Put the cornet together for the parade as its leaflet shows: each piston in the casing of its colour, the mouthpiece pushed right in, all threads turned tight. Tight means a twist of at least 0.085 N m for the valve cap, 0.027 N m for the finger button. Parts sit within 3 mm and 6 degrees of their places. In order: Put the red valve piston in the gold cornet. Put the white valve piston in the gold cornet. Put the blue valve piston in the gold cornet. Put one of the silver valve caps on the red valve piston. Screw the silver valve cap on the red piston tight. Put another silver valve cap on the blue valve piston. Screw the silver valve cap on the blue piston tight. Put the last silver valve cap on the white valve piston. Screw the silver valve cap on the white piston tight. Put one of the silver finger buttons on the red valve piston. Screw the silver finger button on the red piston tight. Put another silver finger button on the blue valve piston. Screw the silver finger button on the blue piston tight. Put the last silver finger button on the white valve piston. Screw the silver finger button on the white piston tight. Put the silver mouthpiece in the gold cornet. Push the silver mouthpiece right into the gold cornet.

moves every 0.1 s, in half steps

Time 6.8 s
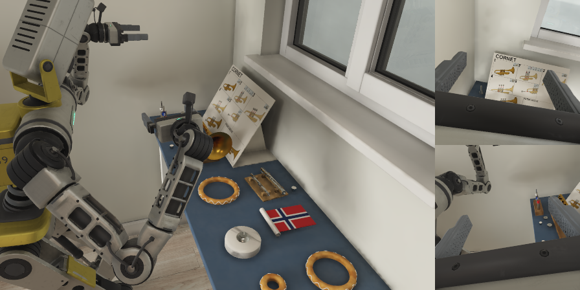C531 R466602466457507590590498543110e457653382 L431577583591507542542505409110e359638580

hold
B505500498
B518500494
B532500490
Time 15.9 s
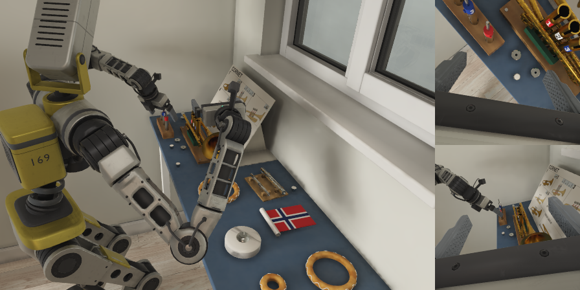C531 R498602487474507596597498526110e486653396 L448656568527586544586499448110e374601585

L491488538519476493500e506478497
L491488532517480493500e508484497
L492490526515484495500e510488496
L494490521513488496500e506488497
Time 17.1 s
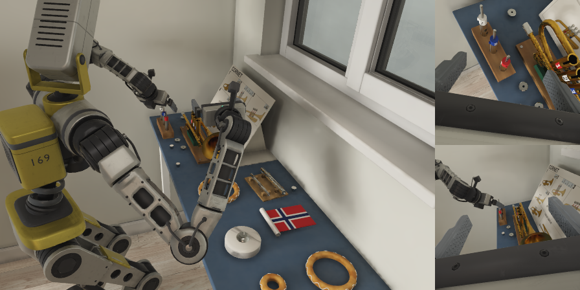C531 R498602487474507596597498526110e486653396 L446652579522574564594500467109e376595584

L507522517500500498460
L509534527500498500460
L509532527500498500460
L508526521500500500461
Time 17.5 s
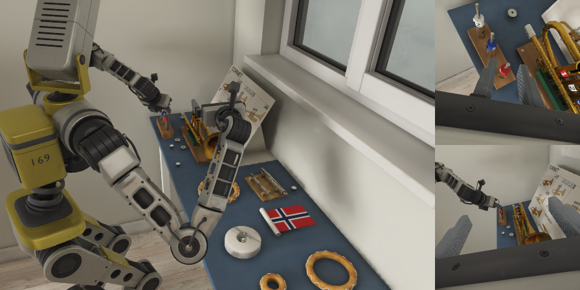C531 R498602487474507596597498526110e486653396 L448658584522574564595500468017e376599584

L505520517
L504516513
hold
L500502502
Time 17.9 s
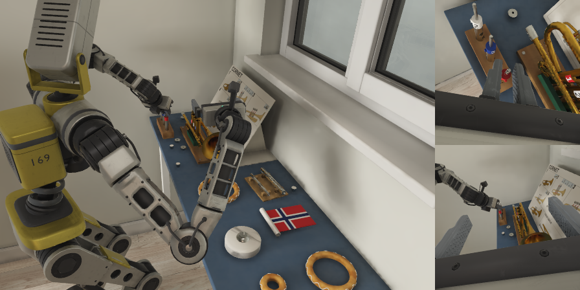C531 R498602487474507596597498526110e486653396 L448661586522574564595500467016e376600584

hold
hold
L500500500500500500484
hold
hold
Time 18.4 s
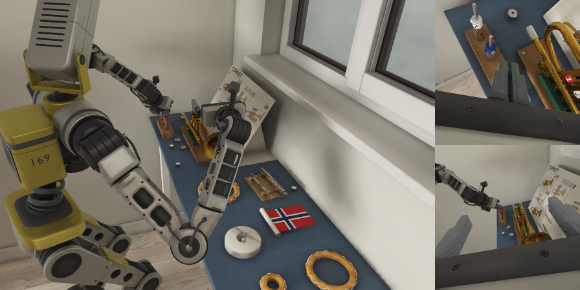C531 R498602487474507596597498526110e486653396 L448661586522574564595500467003e376600584

hold
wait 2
L500474500
L500446500500502500500e489470498
L504418499500510500500e481458495
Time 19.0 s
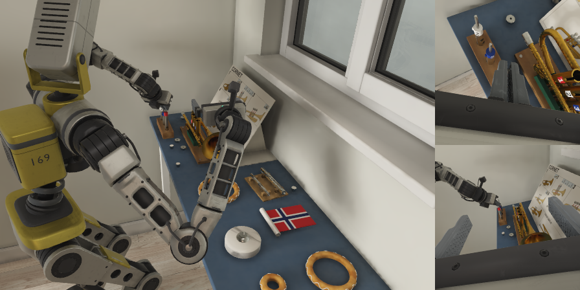C531 R498602487474507596597498526110e486653396 L448653586523574563594500466003e374597584

L508402497502518500500e471456495
L512396498500526500500
L518400497500532500500
L537428493500548500500
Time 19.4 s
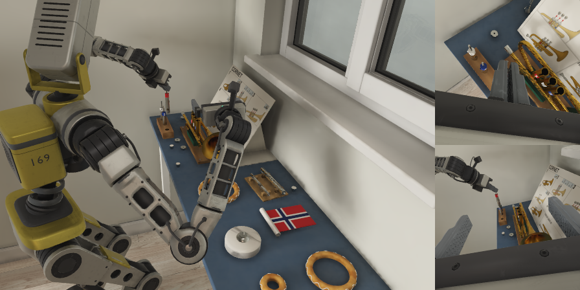C531 R498602487474507596597498526110e486653396 L452632585537574557584500446003e367589583

L555460490500564500500
L565484489500570500500
L569496486500570498500e494512503
L573500485500572498500e507512503
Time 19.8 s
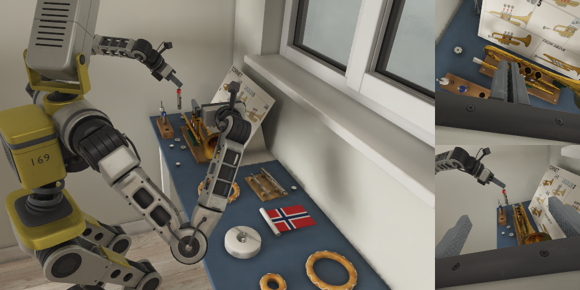C531 R498602487474507596597498526110e486653396 L466628582560574531546500411003e363590584

L569502486502570500500e519512503
R500500500 L556504486502560500500
L543506488500546498500
L529512493500530498500
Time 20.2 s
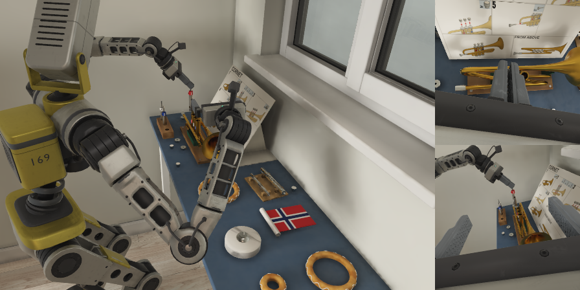C531 R498602487474507596597498526110e486653396 L478629580568573505507500400003e368593584

L518514497500516500500
L510512498
L504504499500502500500
hold
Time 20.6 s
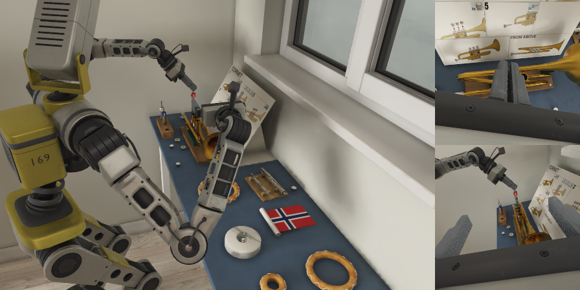C531 R498602487474507596597498526110e486653396 L479631579568574501502500400003e370595584

hold
L500506500
L500510500
L500516500
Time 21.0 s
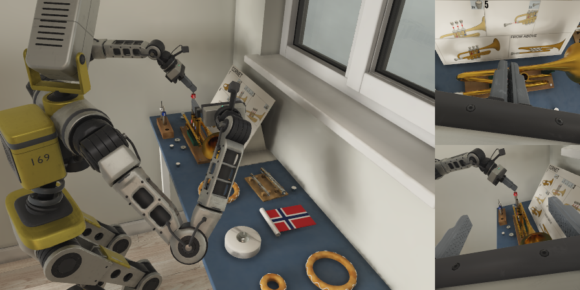C531 R498602487474507596597498526110e486653396 L480632580568574501502500400003e370595584

L500520500
L500532500
L500546500
L500554500
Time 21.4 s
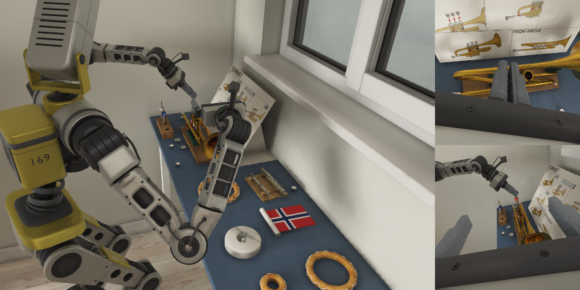C531 R498602487474507596597498526110e486653396 L480639580568574501502500400003e370598585

L500556498
L500552498
L500546500e502508500
L500534500e500504500
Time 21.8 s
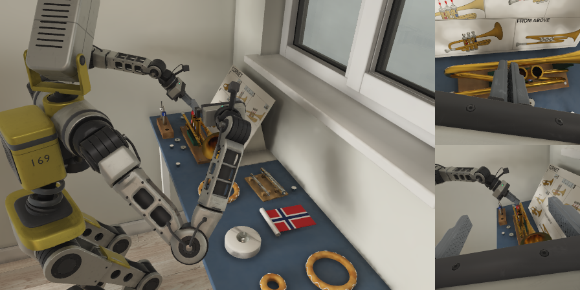C531 R498602487474507596597498526110e487653396 L480652579568574501502500400003e371602585

L500524500
L500518500
L500516500
L500510500
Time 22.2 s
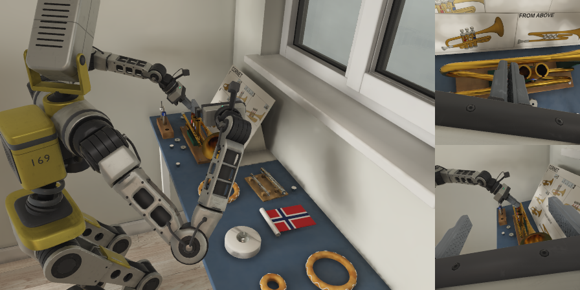C531 R498602487474507596597498526110e487653396 L480655579568574501502500400003e371604585

L500508500
hold
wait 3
L500502500500500500520
hold
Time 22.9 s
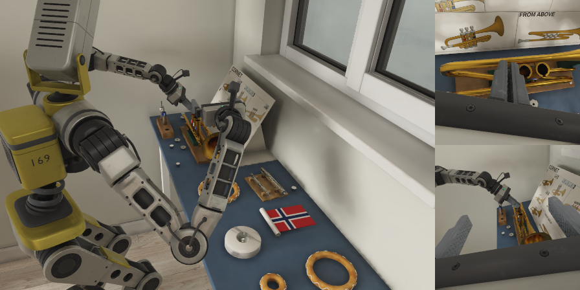C531 R498602487474507596597498526110e487653396 L480656579568574502502500400005e371604585

hold
hold
L492490499
L480474500
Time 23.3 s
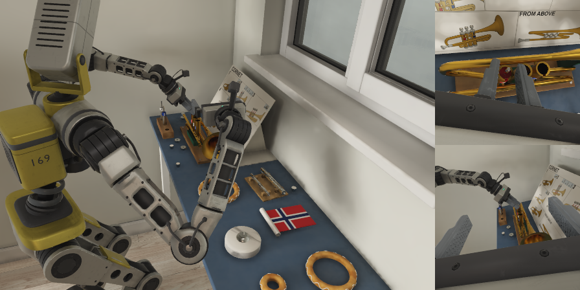C531 R498602487474507596597498526110e487653396 L479656579568574501502500400023e371604585

L459464509500496500500
L437468525500492498500
L420482541500486498500
L412498552500482498500
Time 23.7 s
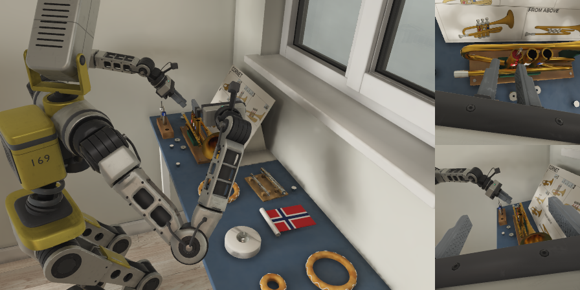C531 R498602487474507596597498526110e487653396 L466649584568573506509500400023e357603585

L411506558500478498500
L409510561502478498500
L411510558502478498500e418504474
L413510558500478500500e424506473
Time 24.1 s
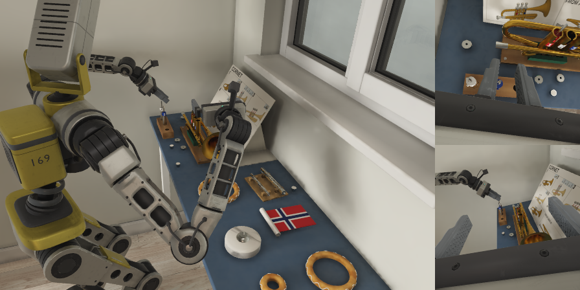C531 R498602487474507596596498526110e487653396 L446651597568571518525500403023e337605581

L426506550500482500500
L444508538500486500500
L468504524
L486502511500496500500
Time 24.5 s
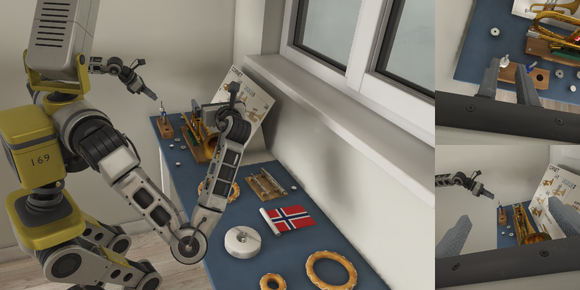C531 R498602487474507596597498526110e486653396 L433652606566571524535500406023e327607576

hold
L500500500500500500500
hold
hold
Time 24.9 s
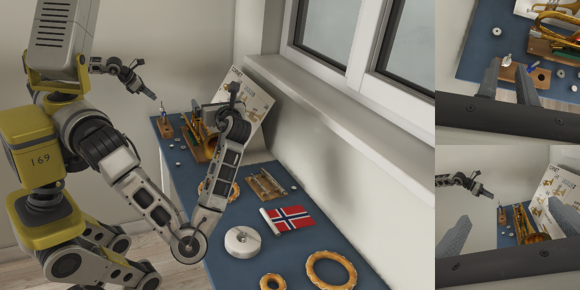C531 R498602487474507596597498526110e486653396 L433652606566571525535500406023e327607576

L517516503500500500492
L532532507
L532534509
L524524508
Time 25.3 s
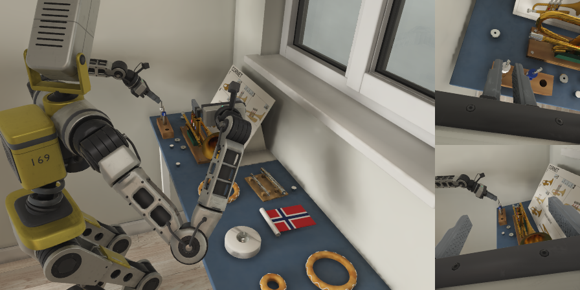C531 R498602487474507596597498526110e486653396 L438658608566571525535500406015e332607579

L519520505
L517518505
L511510502
L502504500
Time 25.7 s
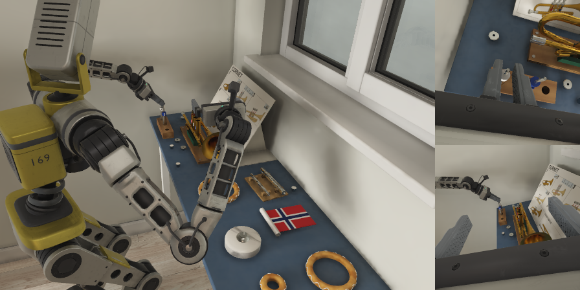C531 R498602487474507596597498526110e486653396 L442661609566571525535500406015e336608580

hold
L500500500
L500500500500500500484
hold
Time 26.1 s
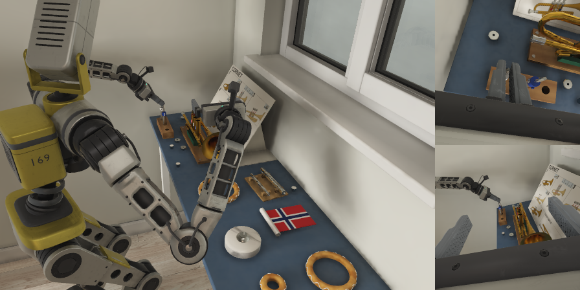C531 R498602487474507596597498526110e486653396 L441661608566571525535500406004e336608580

hold
hold
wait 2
L500476500
L500450500
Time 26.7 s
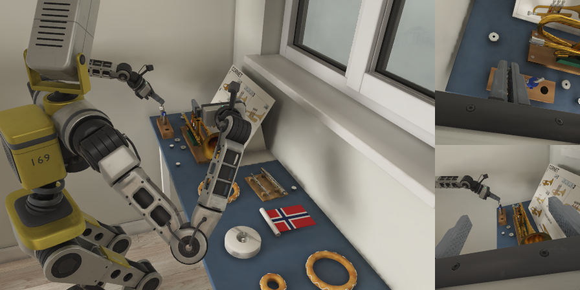C531 R498602487474507596597498526110e486653396 L441658608566571525535500406004e336608580

L504424497500496500500
L508406497500492500500
L507400495500490500500e506472501
L511402492500488500500
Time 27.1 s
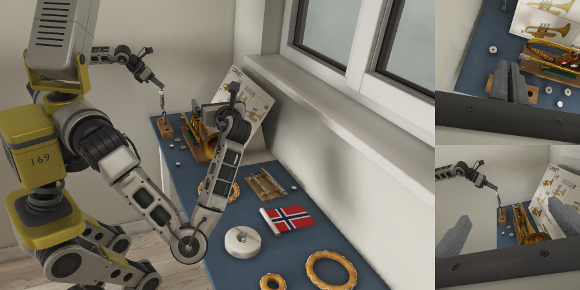C531 R498602487474507596597498526110e486653396 L442640608564571528540500408004e336603580

L521408482500484500500
L534422472500478500500
L549450457500472500500
L564480446500468500500e588458513
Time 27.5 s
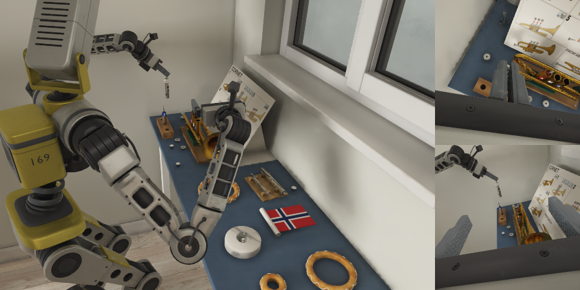C531 R498602487474507596597498526110e486653396 L451624600558571540557500418004e346597583

L570496439502466500500
L572498437502466500500
L572500437500466500500
L570502439498468498500
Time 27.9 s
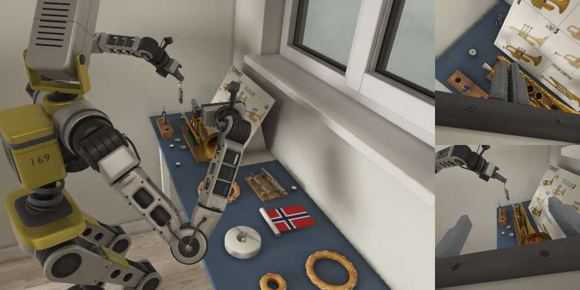C531 R498602487474507596597498526110e486653396 L467624586545571554576501435004e371588583

L570500437500468498500
L566502440500470500500e618476455
L551514452500478500500
L531526470500486498500
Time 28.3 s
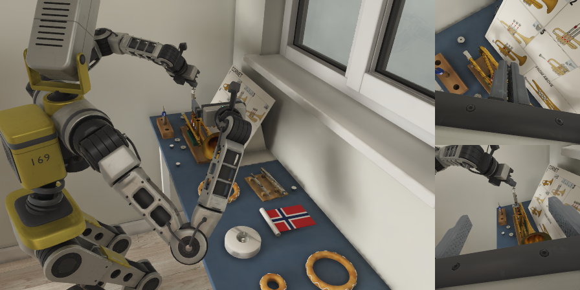C531 R498602487474507596597498526110e486653396 L480626575534571561587500451004e395584575

L514534487500492500500
L506532497500498500500
L502520500
hold
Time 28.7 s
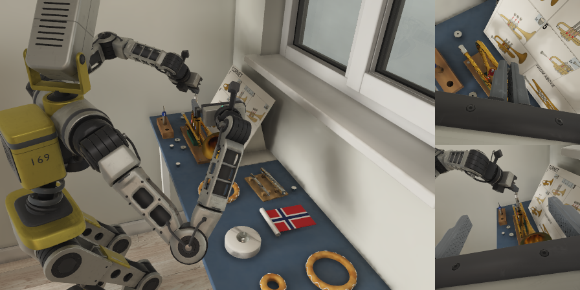C531 R498602487474507596597498526110e486653396 L481631574533571562588500453004e399587573

hold
hold
L500504500
L500510500
L500516498
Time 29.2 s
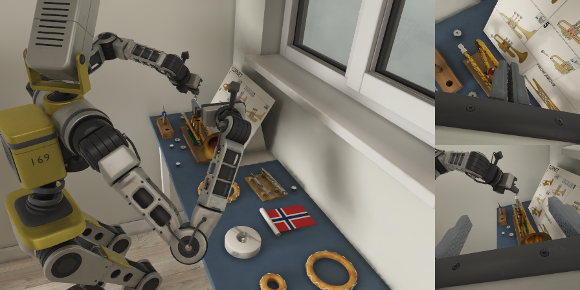C531 R498602487474507596597498526110e486653396 L481633574533571562588500453004e399588574

L500520498
L500532500
L500544500
L500552500
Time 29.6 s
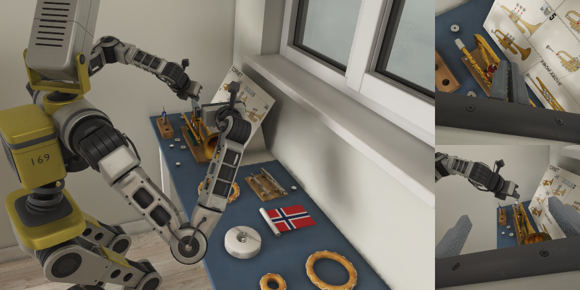C531 R498602487474507596597498526110e486653396 L481639574533571562588500453004e400591574

L500556500
L500554500
L500546500
L500536500e504510499
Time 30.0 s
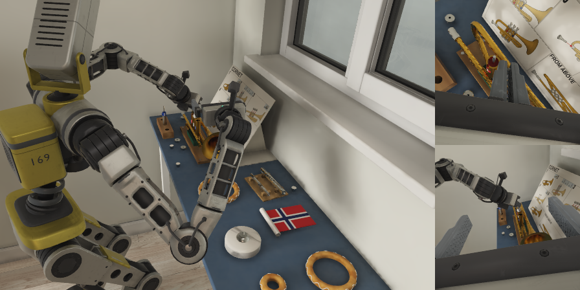C531 R498602487474507596597498526110e486653396 L481652574533571562588500453004e401597575

L500526500
L500518500
L500514500
L500510500
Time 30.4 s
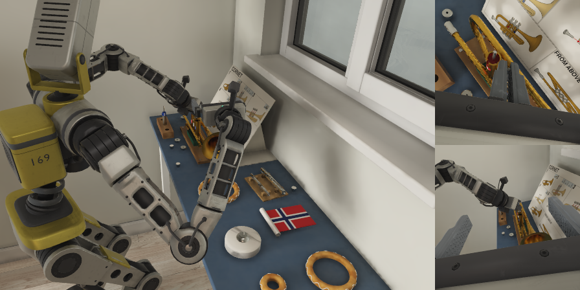C531 R498602487474507596597498526110e486653396 L481655574533571562588500453004e402598574

L500506500
hold
hold
L500502500500500500520
hold
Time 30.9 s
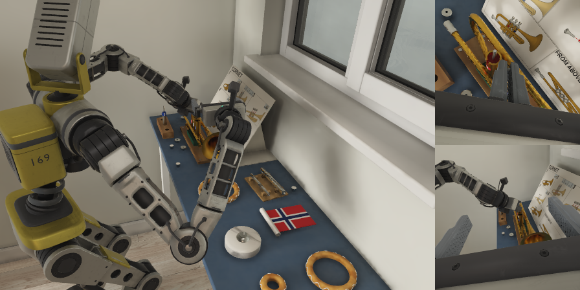C531 R498602487474507596597498526110e486653396 L481656574533571562588500453006e402599574

hold
hold
L497490492
L489474482
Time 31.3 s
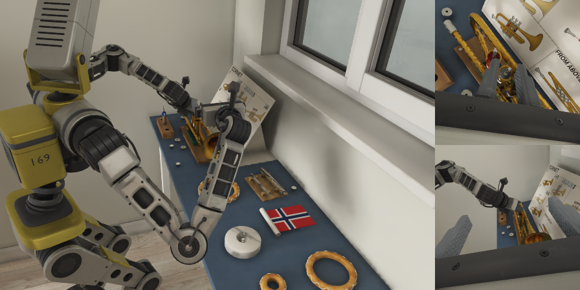C531 R498602487474507596597498526110e486653396 L481656573533571562588500453024e402599574

L471466485500506500500
L446472503500516502500
L426484527498526502500
L416498543498534500500
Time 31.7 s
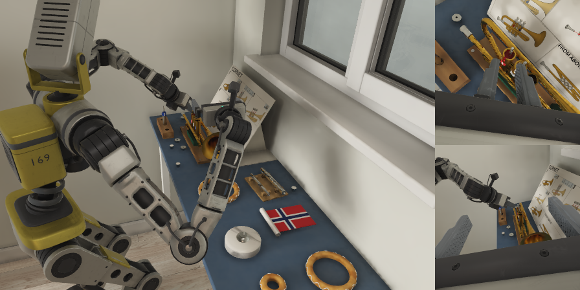C531 R498602487474507596597498526110e486653396 L470650574540571558582500443024e389595580

L414506552498536500500e346506535
L412508554498536502500e341512518
L414508552498536502500e342520500
L413508550500536500500e349530482
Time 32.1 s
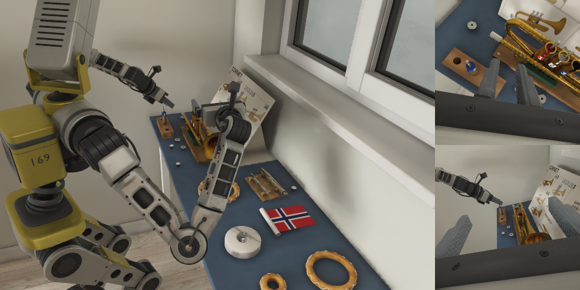C531 R498602487474507596597498526110e486653396 L451651585553572544563500423024e355598585

L424506544500532500500
L443504534500524500500
L467504522500514502500
hold
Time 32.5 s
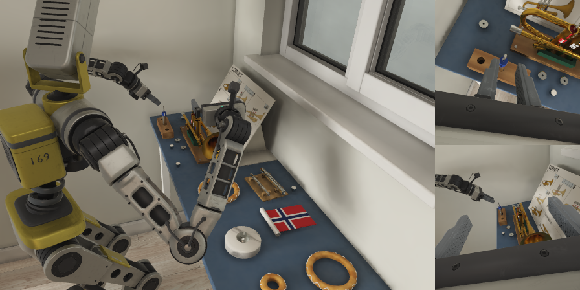C531 R498602487474507596597498526110e486653396 L438652592561572533548500412024e334603579

L496500503
L500500500500500500500
L500500500
hold
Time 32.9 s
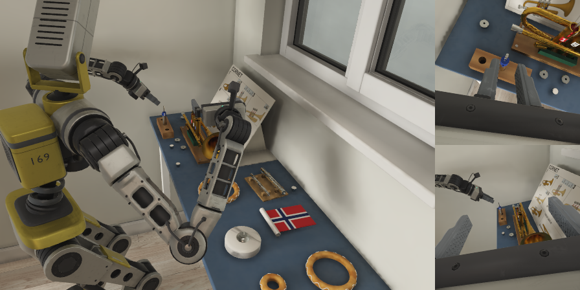C531 R498602487474507596597498526110e486653396 L438652593561572533547500412024e333603579

L507510505500500500492
L521526513
L527534516
L524528512
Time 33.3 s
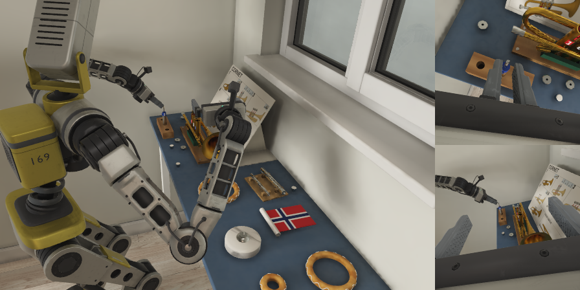C531 R498602487474507596597498526110e486653396 L442657595561572533547500412016e337603581

L520522511
L516520509
L511516506
hold
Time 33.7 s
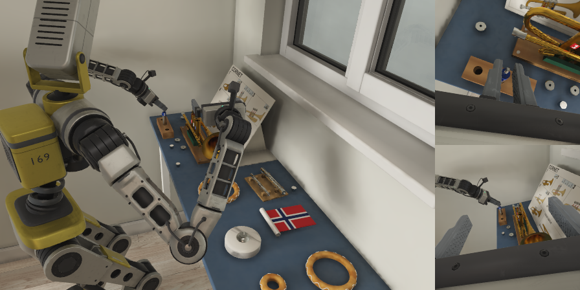C531 R498602487474507596597498526110e486653396 L445661597561572533548500412016e342604582

hold
hold
hold
L500500500500500500484
hold
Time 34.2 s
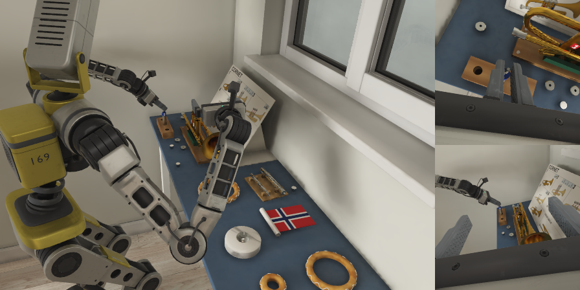C531 R498602487474507596597498526110e486653396 L445661597561572533548500412004e342604582

hold
hold
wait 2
L500474502
L502444500e497480496
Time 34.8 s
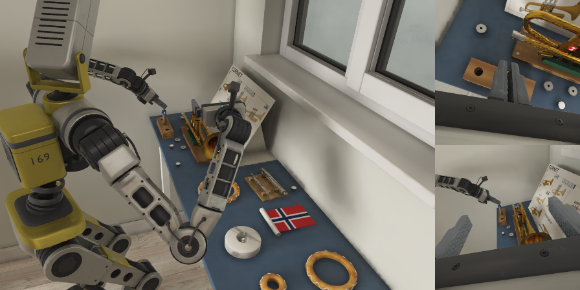C531 R498602487474507596597498526110e486653396 L445657597561572533548500412004e342604582

L504418497e493472495
L505404495e499474496
L507396495e506472497
L513398492e512464498
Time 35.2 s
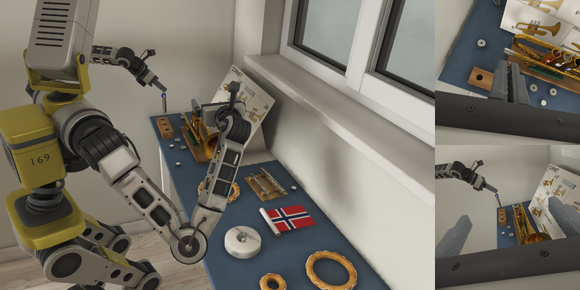C531 R498602487474507596597498526110e486653396 L447636596561572533548500412004e341598581

L529410479
L546426463
L564458448
L577486440
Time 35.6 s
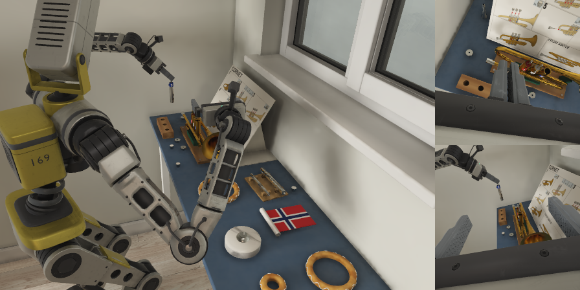C531 R498602487474507596597498526110e486653396 L458623587560573533548500412004e352589582

L582500437e595464497
L582502435
L582500433
L578502435
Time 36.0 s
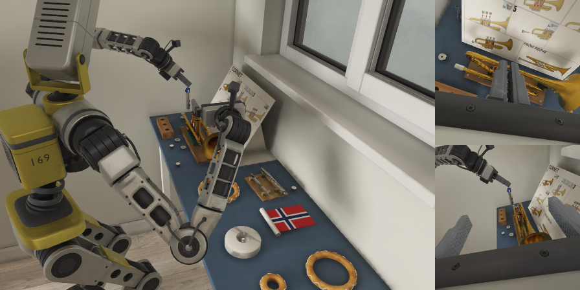C531 R498602487474507596597498526110e486653396 L474624574560573533548500412004e373582581

L562512450
L541526466e552498485
L520534484
L507532495
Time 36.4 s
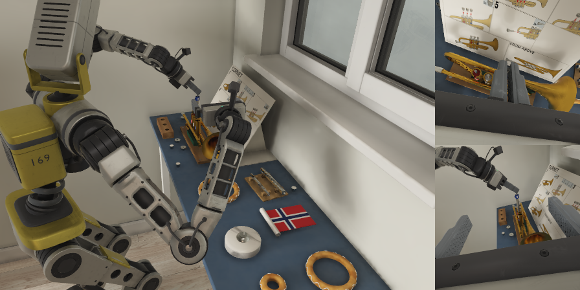C531 R498602487474507596597498526110e486653396 L484629566561572533548500412004e385582578

L500520500
hold
hold
L500500500
L500502500
